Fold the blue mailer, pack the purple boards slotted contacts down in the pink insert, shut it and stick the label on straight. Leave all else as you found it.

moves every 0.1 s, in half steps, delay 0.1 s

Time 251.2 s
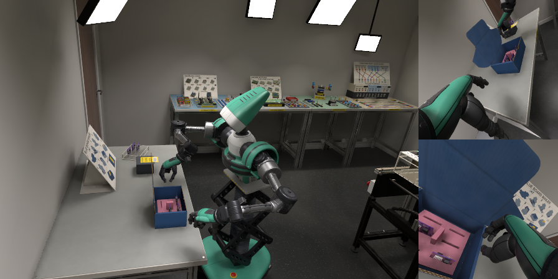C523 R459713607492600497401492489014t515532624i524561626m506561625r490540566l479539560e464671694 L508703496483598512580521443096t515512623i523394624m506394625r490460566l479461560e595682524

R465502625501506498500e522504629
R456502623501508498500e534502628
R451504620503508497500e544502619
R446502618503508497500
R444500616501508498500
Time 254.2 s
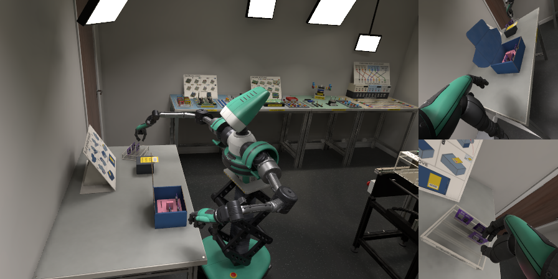C523 R394721750500600500402500517014t515532624i524561626m506561625r490540566l479539560e502673761 L509703496483598512580521443096t515512623i523394624m506394625r490460566l479461560e595682524

hold
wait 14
R480514501
R463532501
R467546500499500498500
R484546500
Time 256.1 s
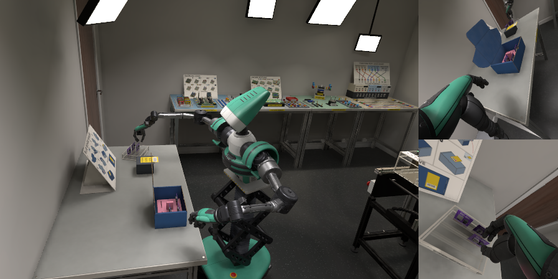C523 R390724750500600500401500517014t515532624i524561626m506561625r490540566l479539560e499674759 L509703496483598512580521443096t515512623i523394624m506394625r490460566l479461560e595682524

R496530501
hold
hold
Rt500502500i499496500m500497500
Rt500504500i499494500m500495500
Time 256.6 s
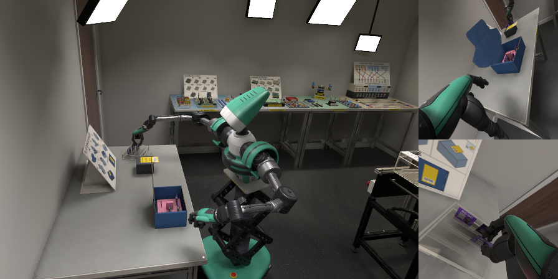C523 R388730750500600500402500517014t515532624i524561626m506561625r490540566l479539560e496675757 L509703496483598512580521443096t515512623i523394624m506394625r490460566l479461560e595682524

Rt500504500i500493499m500495500
Rt500504500i500493499m500495500
Rt500504500i500494500m500495500
Rt500504500i499500500m500495500
R500500500t500504500i499501499m500499500
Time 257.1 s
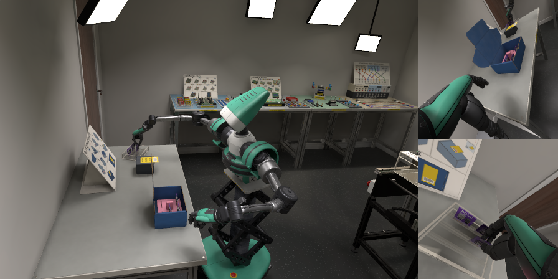C523 R388730750500600500402500517002t515537624i524554626m506555626r490540566l479539560e496675757 L509703496483598512580521443096t515512623i523394624m506394625r490460566l479461560e595682524

Rt500504500
Rt500503499i500493498m500497499
Rt501507497i499490498m499493497r500500498l500500498
Rt501512495i498487497m499491496r500500497
Rt501514495l501500497
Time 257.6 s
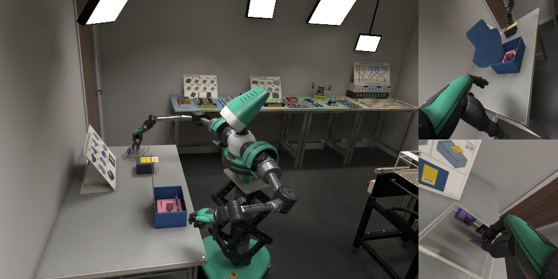C523 R388730750500600500402500517000t515540624i524553626m506553626r490540566l479539559e496675757 L509703496483598512580521443096t515512623i523394624m506394625r490460566l479461560e595682524

Rr500500497
R502496499t501515494i497492497m500494497r500500497l501501497
R502482499r500500497
R502462499t501514494r500500497l500500498
R502428499m499495497r500500497l500500498
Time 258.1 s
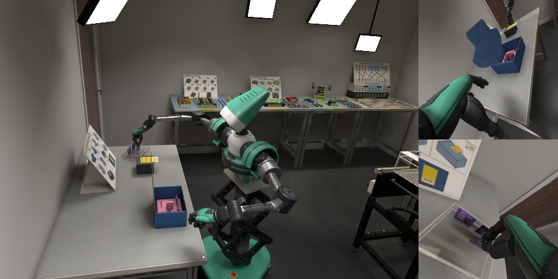C523 R388728750500600500402500518000t515539624i524550626m507551625r490540560l479540555e496675757 L508703496483598512580521443096t515512623i523394624m506394625r490460566l479461560e595682524

R503404497
R509390485t502515495i499494498r500501498l500501498
R519400464
R537436430
R553474403t503515495r499501499l500501499
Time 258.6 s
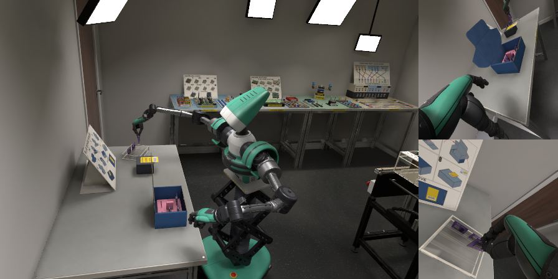C523 R390707747500600500402500517000t514539624i524549625m506552625r490541558l479540552e497673757 L509703496483598512580521443096t515512623i523394624m506394625r490460566l479461560e595682524

R560496389
R561500387
R563502386500496500500i497494498r500502499l500501499
R563504386500492500500
R563504386500488500500
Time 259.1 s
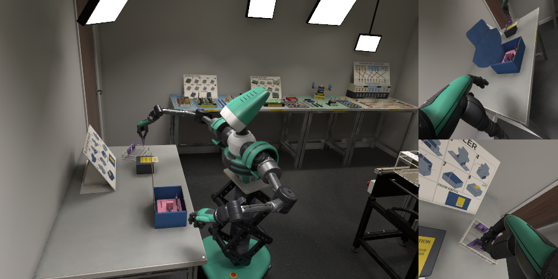C523 R404703720499600500401499517000t515539624i525549625m506552625r490542556l478542551e501672760 L509703496483598512580521443096t515512623i523394624m506394625r490460566l479461560e595682524

R562504384498488501500
R562504384498488501500
R563504386498488501500
R561502387501488502500e460500475
R561502387501488502500
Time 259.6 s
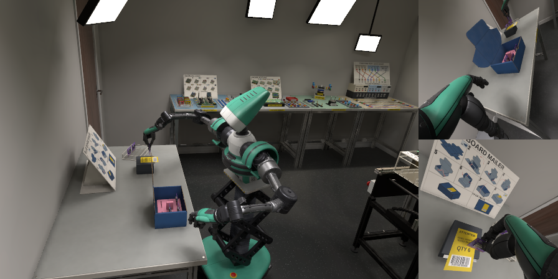C523 R420704691497600500400497507000t515539624i524550626m506552625r490543556l478542551e497673757 L509703496483598512580521443096t515512623i523394624m506394625r490460566l479461560e595682524

R561500387501488502500
R562504389498488501500
R562502389498490501500t503515494e440500439
R561502387500490500500
R561500387501488502500
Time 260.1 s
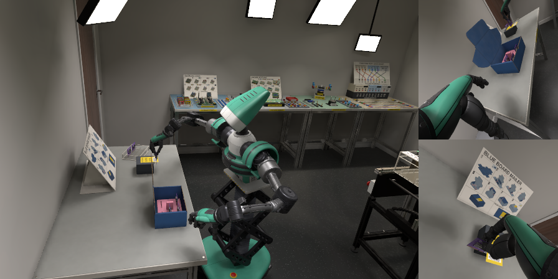C523 R435705663495600499400495497000t515539624i524550626m506552625r490543556l478542551e484673746 L508703496483598512580521443096t515512623i523394624m506394625r490460566l479461560e595682524

R561500387501488502500
R561500387499490502500
R559502387498492501500e452498389
R552502385e460492378
R545500381e470484371
